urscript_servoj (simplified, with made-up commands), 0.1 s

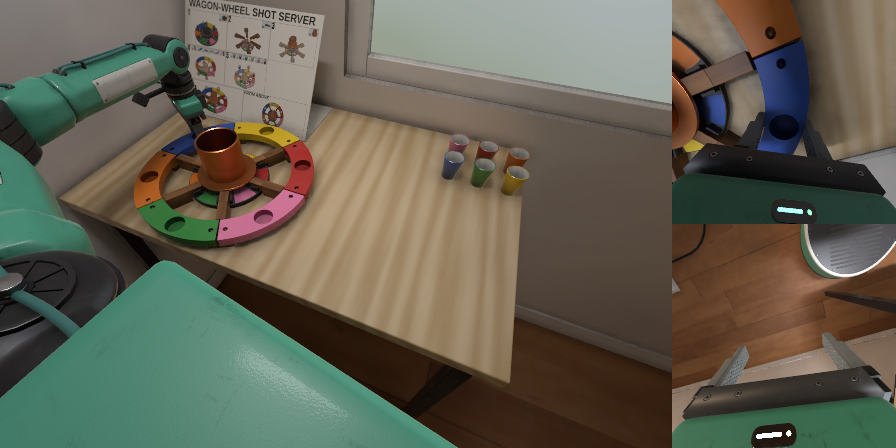R joints 30 116 -29 131 -70 78 -154, 337 -469 968, 0 0 -100, 0 100 0, 110. L joints 73 79 -77 69 89 -85 -32, 528 721 829, 0 -1 -100, 38 93 0, 53. Torso joints 531. Base. Head 32 50. Camera 118 41 1317, 54 33 -77, 52 -85 0
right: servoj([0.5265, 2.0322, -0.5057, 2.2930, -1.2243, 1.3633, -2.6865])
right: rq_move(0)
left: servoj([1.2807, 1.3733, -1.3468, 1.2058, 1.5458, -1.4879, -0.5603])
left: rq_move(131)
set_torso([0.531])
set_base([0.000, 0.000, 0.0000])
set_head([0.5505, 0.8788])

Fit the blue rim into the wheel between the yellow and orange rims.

left: servoj([1.2809, 1.3728, -1.3470, 1.2055, 1.5457, -1.4888, -0.5601])
left: rq_move(92)
set_base([0.000, 0.000, 0.0002])
